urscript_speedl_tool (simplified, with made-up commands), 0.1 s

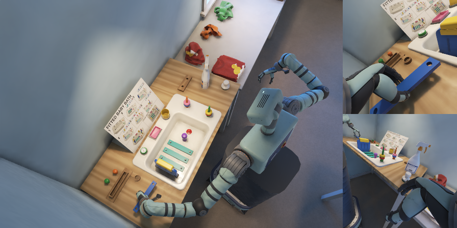R 546 1387 960, -11 90 -42, -97 0 24, 56, tips 13 5 105, 18 73 105, 4 73 106. L -273 1461 223, 10 99 13, 81 0 -58, 23, tips 13 -21 104, 17 -56 105, 3 -56 105. Base. Camera 1597, -7 88 47, 100 8 0

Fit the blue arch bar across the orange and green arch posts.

right: speedl(in_tool([0.000, 0.000, 0.000, 0.00, 0.00, 0.00]), a=5)
right: rq_move(77)
right: set_thumb([0.000, 0.000, 0.000])
right: set_index([0.000, 0.000, 0.000])
right: set_middle([0.000, 0.000, 0.000])
left: speedl(in_tool([0.169, -0.006, -0.164, -0.10, 0.00, 0.63]), a=5)
left: rq_move(229)
left: set_thumb([0.000, 0.000, 0.000])
left: set_index([0.000, 0.000, 0.000])
left: set_middle([0.000, 0.000, 0.000])
set_base([0.000, 0.000, 0.00])
